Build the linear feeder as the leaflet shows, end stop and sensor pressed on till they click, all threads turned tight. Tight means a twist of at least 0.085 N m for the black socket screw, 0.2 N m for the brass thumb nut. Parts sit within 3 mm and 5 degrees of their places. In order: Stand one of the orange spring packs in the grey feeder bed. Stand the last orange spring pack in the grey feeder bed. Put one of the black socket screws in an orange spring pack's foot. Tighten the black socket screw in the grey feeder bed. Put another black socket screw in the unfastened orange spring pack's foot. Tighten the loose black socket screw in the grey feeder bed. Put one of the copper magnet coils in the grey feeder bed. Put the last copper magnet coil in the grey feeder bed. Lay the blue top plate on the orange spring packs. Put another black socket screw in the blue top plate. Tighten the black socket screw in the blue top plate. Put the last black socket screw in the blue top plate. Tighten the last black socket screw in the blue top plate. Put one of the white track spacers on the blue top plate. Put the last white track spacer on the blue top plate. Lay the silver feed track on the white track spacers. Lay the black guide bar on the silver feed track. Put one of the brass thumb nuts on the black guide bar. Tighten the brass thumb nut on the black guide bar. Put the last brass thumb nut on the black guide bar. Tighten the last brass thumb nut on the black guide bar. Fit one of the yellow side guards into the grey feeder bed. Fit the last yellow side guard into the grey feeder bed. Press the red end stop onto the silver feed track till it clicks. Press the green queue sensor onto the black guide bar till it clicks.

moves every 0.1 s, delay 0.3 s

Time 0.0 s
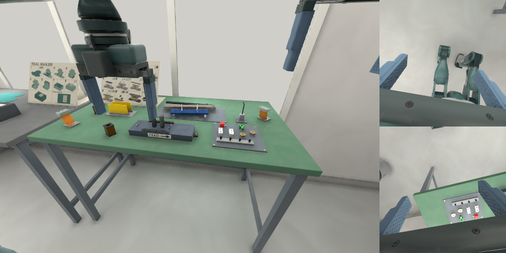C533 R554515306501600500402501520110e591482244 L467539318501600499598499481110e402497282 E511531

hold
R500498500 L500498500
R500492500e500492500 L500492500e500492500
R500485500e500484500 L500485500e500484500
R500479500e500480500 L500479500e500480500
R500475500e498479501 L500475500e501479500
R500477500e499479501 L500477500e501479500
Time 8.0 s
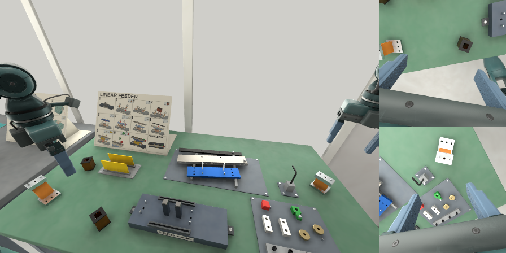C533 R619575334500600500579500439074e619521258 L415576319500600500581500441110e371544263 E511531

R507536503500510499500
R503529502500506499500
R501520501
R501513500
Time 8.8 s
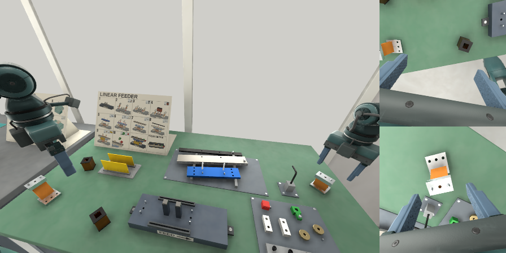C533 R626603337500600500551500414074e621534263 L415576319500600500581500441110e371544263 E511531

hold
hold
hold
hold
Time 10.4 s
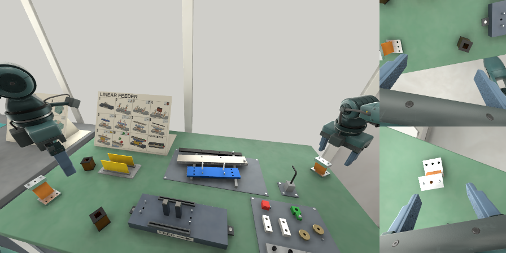C533 R637600353527596510536500407074e613534272 L415576319500600500581500441110e371544263 E511531

R502504502500500499500
R500502501500500499500
hold
R500500500
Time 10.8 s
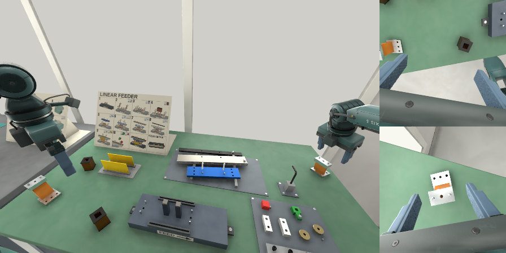C533 R641603358535593512532500405074e608538278 L415576319500600500581500441110e371544263 E511531

hold
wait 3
R501500499
hold
hold
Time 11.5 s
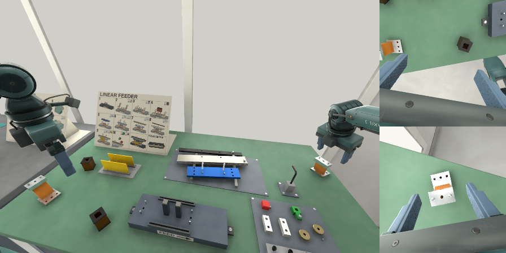C533 R641603358536593512532500405074e607538278 L415576319500600500581500441110e371544263 E511531

hold
R495502501
R491506502500499500500
R490513502
R492519501500499500500
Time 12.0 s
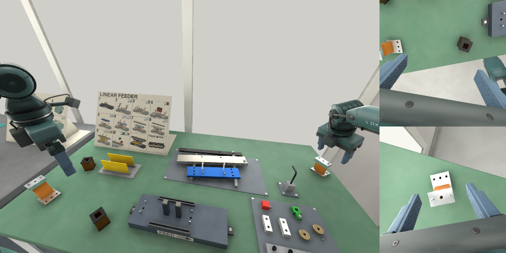C533 R641603357536593512532500405074e608538278 L415576319500600500581500441110e371544263 E511531

R498521501
R503519502
R504514502
R503509502
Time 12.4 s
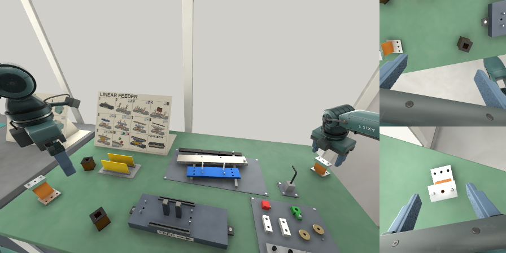C533 R637608358535593512533500406074e607540279 L415576319500600500581500441110e371544263 E511531

R502505501
hold
hold
R500500500500500500465
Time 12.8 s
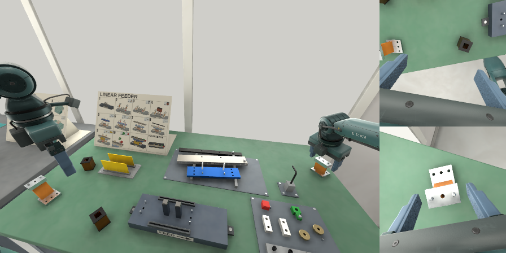C533 R638615359535593512533500406074e606545280 L415576319500600500581500441110e371544263 E511531

hold
hold
hold
hold
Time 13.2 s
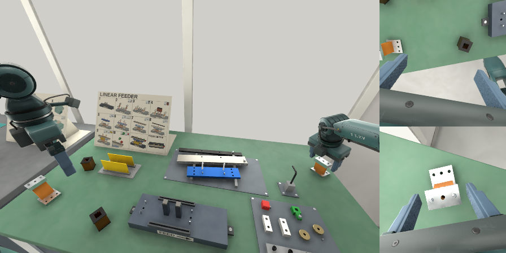C533 R639616359535593512533500406070e605545281 L415576319500600500581500441110e371544263 E511531

hold
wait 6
R499493500
R499485500
R497471499501498500500
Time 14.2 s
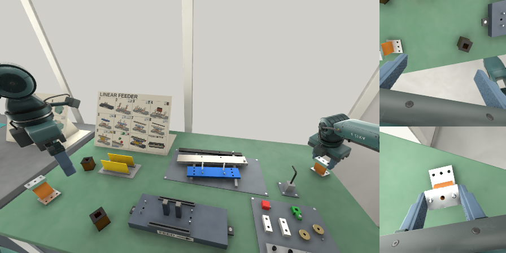C533 R639616359535593512533500406050e605545281 L415576319500600500581500441110e371544263 E511531

R491460497501495500500
R482455493500489500500
R473458490500484500500
R466466488500480500500
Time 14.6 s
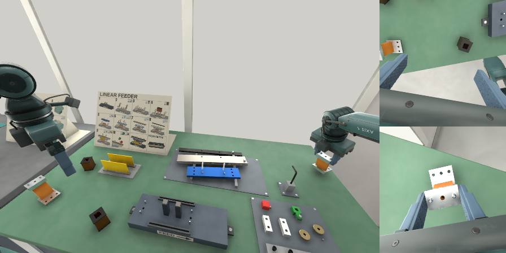C533 R637607358535593514535500406050e607541279 L415576319500600500581500441110e371544263 E511531

R461473487500477500500
R458480486500476500500
R457485485500475500500
R457489484500474500500
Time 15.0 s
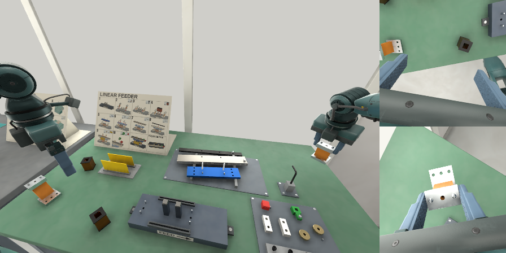C533 R625590354530593522558500419050e614528269 L415576319500600500581500441110e371544263 E511531

R456492484500474500500
R455495484500474500500
R455497484499474500500
R455498484500474500500
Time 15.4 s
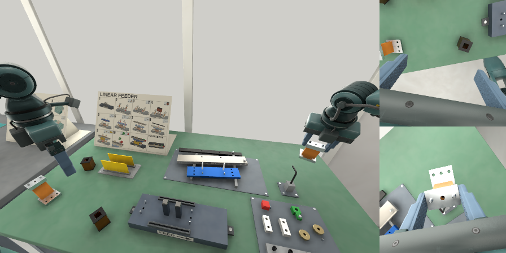C533 R606584347520592532585500447050e620523259 L415576319500600500581500441110e371544263 E511531

R455500484500474501500
R455502483500474501500
R456503482500474500500
R456504482500475500500
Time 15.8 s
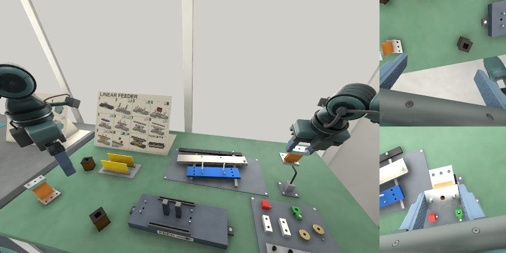C533 R586583339506592538599500484050e622522255 L415576319500600500581500441110e371544263 E511531

R455505482500475500500e495498507
R456506483500474500500e494498509
R456506482500474500500e493500511
R457508481500475500500e492502513
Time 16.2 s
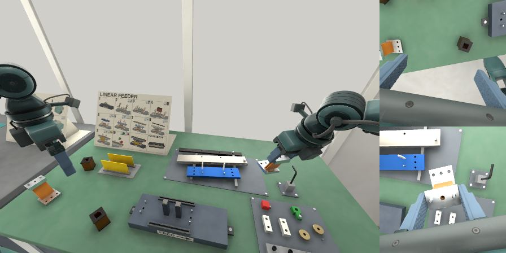C533 R567585331492593537597500523050e622523256 L415576319500600500581500441110e371544263 E511531

R457508482500475501500e489502516
R457510482500475501500
R457510481500475500500
R457512480500475500500
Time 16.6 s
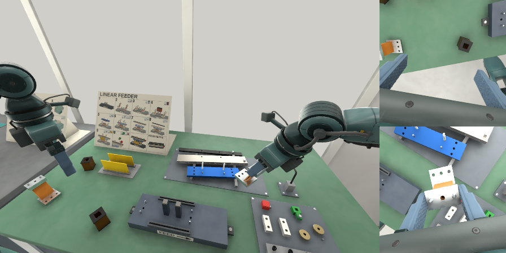C533 R547588323478593530581499559050e619523261 L415576319500600500581500441110e371544263 E511531

R459512481500475500500
R462513483500477500500
R466513485500480501500
R473512487500484501500e483506516
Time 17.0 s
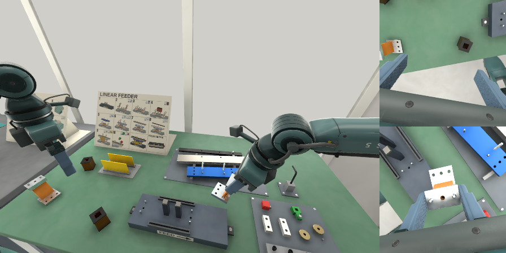C533 R528594315469593520552500585050e613525270 L415576319500600500581500441110e371544263 E511531

R480511490500487500500e485504513
R487509494500492500500
R493507497500496500500
R498503499
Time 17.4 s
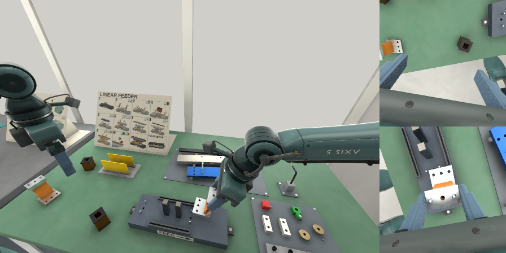C533 R514600308464593510525500597050e604529279 L415576319500600500581500441110e371544263 E511531

hold
hold
R500499500500500501500
hold
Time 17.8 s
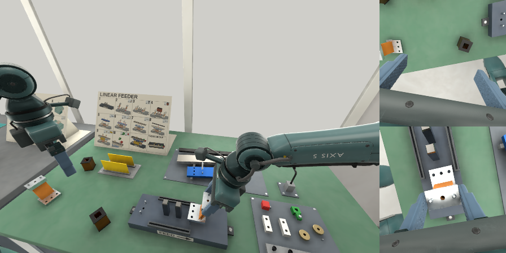C533 R512603307464593507520500598050e601530282 L415577319500600500581500441110e371544263 E511531

R499500499
R498501498
R497502497500499501500
R496503497
R498503498
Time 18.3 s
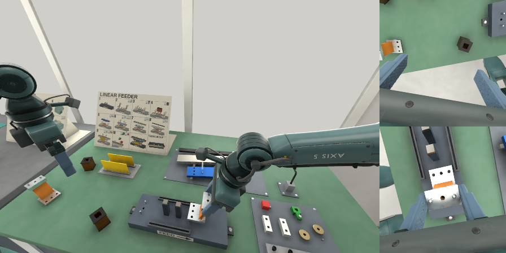C533 R511603307463593507520500598050e601531282 L415577319500600500581500441110e371544263 E511531

R499504499
R500504500
R500504500
R500504500
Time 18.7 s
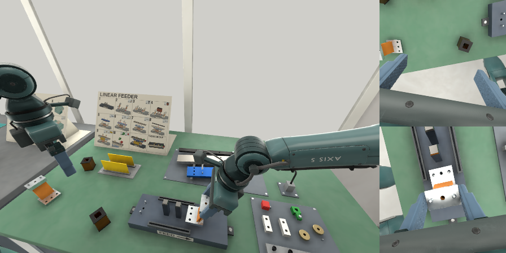C533 R510605306462592507519500598050e600532282 L415577319500600500581500441110e371544263 E511531

R500504500
R500504500
R500503500
R500502500
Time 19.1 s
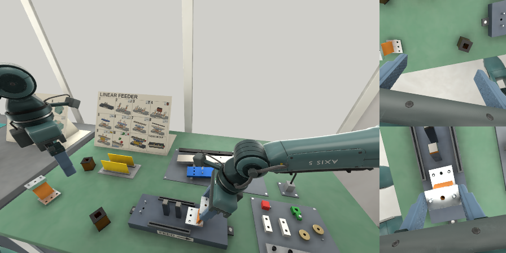C533 R510607306462592507519500598050e600533283 L415577319500600500581500441110e371544263 E511531

R500503500
R500499500
hold
hold
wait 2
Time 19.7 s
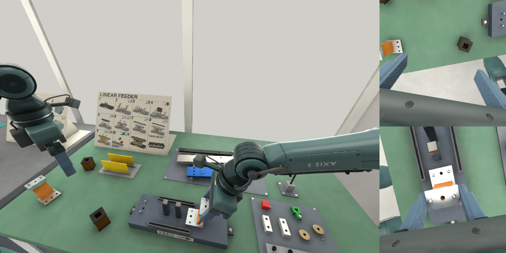C533 R510608306462592507519500598050e600533283 L415577319500600500581500441110e371544263 E511531

hold
R500499499500500500510 L500499500500500500464
R500500499501500500508 L500498501500497500500
R501500500 L500497503500493500500
R503495500 L501498507500485500500
R505488499 L501500510500478500500
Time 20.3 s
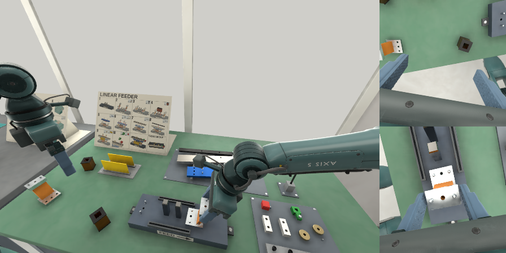C533 R510608306463592507519500598059e600533283 L415576319500600500581500442103e371544263 E511531

R507481498 L500502512500472500500
R510476498499501500500 L501504514501469500500
R519472496499505499500 L501506515501467500500
R530470493499509497500 L501508515500466500500
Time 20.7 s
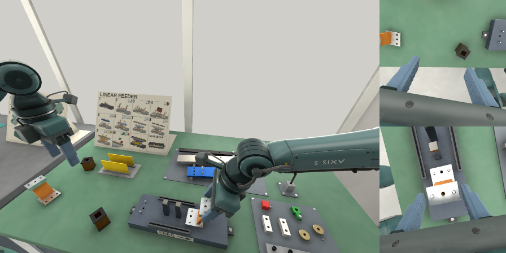C533 R512604305462592508519499598058e601532282 L415576322500600499594500465074e372541265 E511531

R539472491499512496500 L501509515500466500500
R546476490498515495500e528485463 L500510515501467500500
R550480493497516495500e526489461 L500512515501467500500
R552483496497517495500 L501514515501467500500
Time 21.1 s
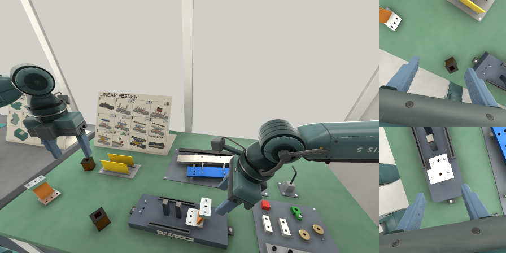C533 R522592303466593510528500596058e609526274 L415579329500600499599501515074e373538269 E511531

R553486499496517495500 L501516516501467500500
R554488501496516495500 L501518515500467499500
R554489500496516495500 L501520513500471499500
R555491496496516495500e514506467 L501521511500476500500e503506508
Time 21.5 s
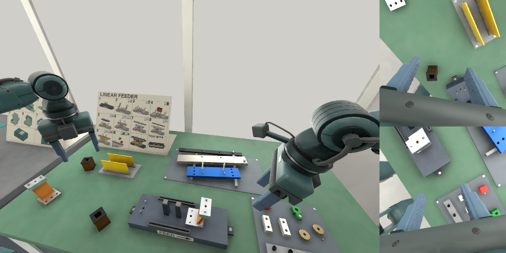C533 R544583301476596515551500586058e621522257 L416584336499600500579501562074e375536273 E511531

R556492492496516495500e513507465 L500521508501482500500
R555493489495515496500 L500520505501488500500
R554494486495515496500 L500515502500493500500
R553495482495516496500 L500510501
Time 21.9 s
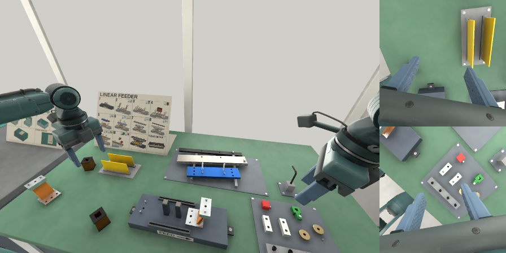C533 R568578300486598514571500571058e629525241 L416594341500600499547501588074e377536277 E511531

R551496478495516496500 L500505500
R549497475495516497500
R545499474494516497500
R539500476494514497500
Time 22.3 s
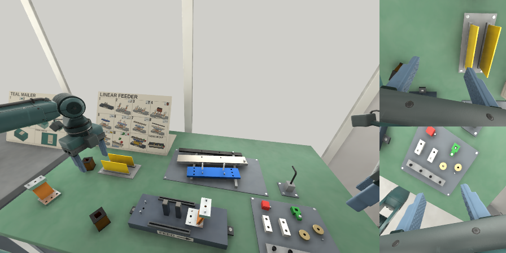C533 R591575293494599509585501552058e634532226 L416600342500600499539501592074e378538278 E511531

R532502481496512498500
R525505486497510499500
R516506491497506499500
R508506496498503499500
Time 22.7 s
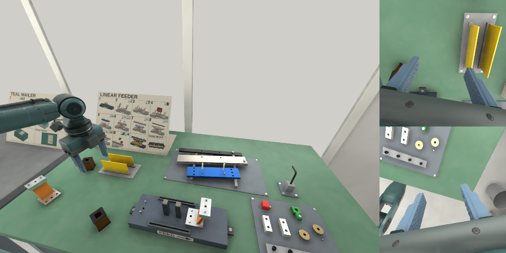C533 R610574282498600503595501532058e635541214 L416600342500600499539501592074e378538278 E511531

R503504499
R501502499
hold
R500500500
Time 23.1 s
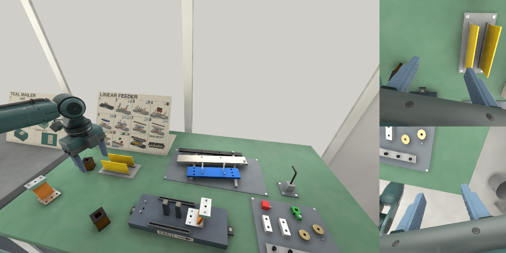C533 R616577279499600500597501524058e635545209 L416600342500600499539501592074e378538278 E511531

hold
B499503500
B497508500
B495514500
B493519500
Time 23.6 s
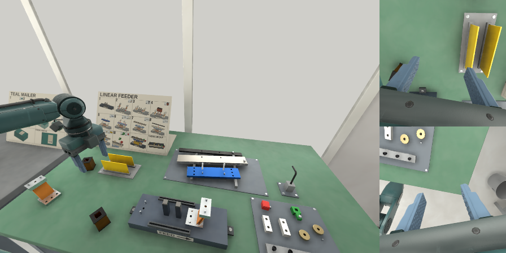C533 R616577279499600500597500524058e635545209 L416600342500600499539501592074e378538278 E511531

B491523500
B490527500
B489531500
B488533500
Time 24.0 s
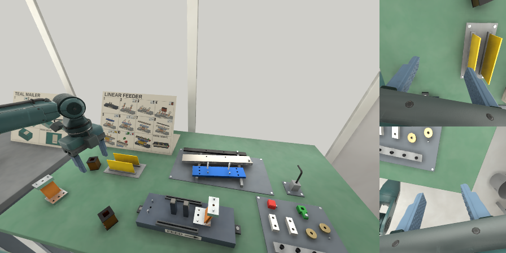C533 R616577279499600500597501524058e636545209 L416600342500600499539501592074e379538278 E511531

B487534500
L500500500 B486535500
B487535500
B487534500
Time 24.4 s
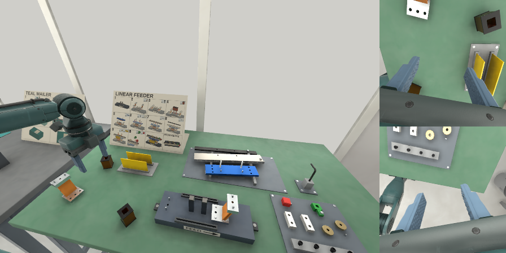C533 R616577279499600500597500524058e637545209 L416600342500600499539501592074e380538279 E511531

B488532500
B489530500
B491526500
B492522500
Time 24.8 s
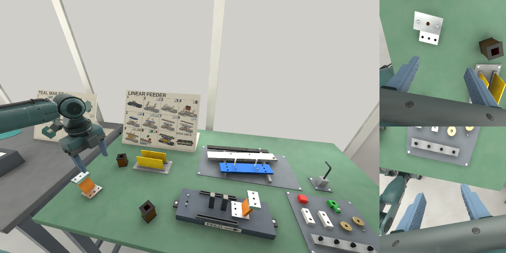C533 R616577279500600500597500524058e637545209 L416600342500600499539501592074e380538279 E511531

B493517500
B495512500
B498507500
hold
